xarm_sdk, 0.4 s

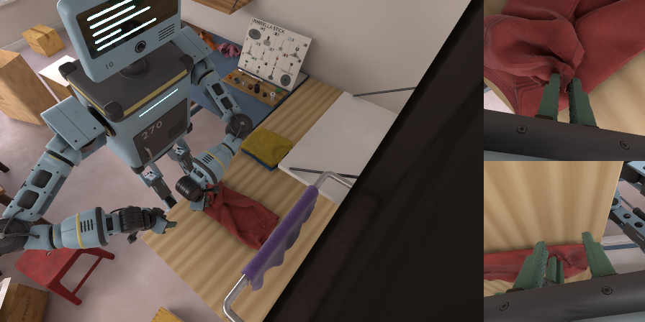R 298 -229 880, -1 45 -89, -99 -11 -5, 45. L 333 -62 821, -1 26 -97, 56 -80 -22, 13. Base. Camera 813 -345 1854, -39 43 -81, 77 63 -4
right.set_servo_cartesian([297.7, -228.6, 880.3, -177.1, 26.9, -82.5])
right.set_gripper_position(346)
left.set_servo_cartesian([332.9, -61.6, 821.2, -167.1, -8.0, 33.0])
left.set_gripper_position(100)
base.move(0.0, 0.0, 0.0)

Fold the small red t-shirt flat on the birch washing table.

right.set_servo_cartesian([297.8, -228.8, 880.2, -177.1, 26.9, -82.5])
left.set_servo_cartesian([332.9, -61.8, 821.3, -166.8, -8.3, 32.9])
left.set_gripper_position(170)
